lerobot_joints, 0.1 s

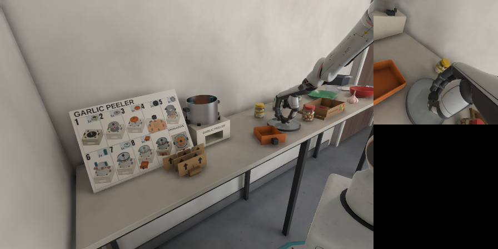R joints 57 8 121 41 33 -85, 433 -386 49, 1 0 -100, 94 -34 1, 23, tips 22 43 176, 33 86 178, 9 87 178, -14 57 90, -30 56 81. Torso joints 401. Base. Camera 172 574 463, 65 -63 -42, -72 -69 -8
{"j1.pos": 56.5, "j2.pos": 7.9, "j3.pos": 121.0, "j4.pos": 40.7, "j5.pos": 33.2, "j6.pos": -84.6, "grip.pos": 17, "thumb_x.pos": 21.7, "thumb_y.pos": 42.8, "thumb_z.pos": 176.0, "index_x.pos": 33.4, "index_y.pos": 86.4, "index_z.pos": 177.7, "middle_x.pos": 9.1, "middle_y.pos": 87.2, "middle_z.pos": 177.9, "ring_x.pos": -13.8, "ring_y.pos": 57.3, "ring_z.pos": 89.8, "little_x.pos": -30.0, "little_y.pos": 56.2, "little_z.pos": 80.9, "t1.pos": 400.8, "forward.pos": 0.0, "left.pos": 0.0, "turn_left.pos": 0.0}

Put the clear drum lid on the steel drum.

{"j1.pos": 56.5, "j2.pos": 4.3, "j3.pos": 118.7, "j4.pos": 32.3, "j5.pos": 37.9, "j6.pos": -77.6, "grip.pos": 6, "thumb_x.pos": 22.7, "thumb_y.pos": 55.8, "thumb_z.pos": 173.0, "index_x.pos": 32.5, "index_y.pos": 80.4, "index_z.pos": 175.7, "middle_x.pos": 8.1, "middle_y.pos": 80.2, "middle_z.pos": 174.9, "ring_x.pos": -13.9, "ring_y.pos": 57.3, "ring_z.pos": 86.7, "little_x.pos": -29.1, "little_y.pos": 56.9, "little_z.pos": 77.7, "t1.pos": 401.0, "forward.pos": 0.0, "left.pos": -0.1, "turn_left.pos": 0.0}
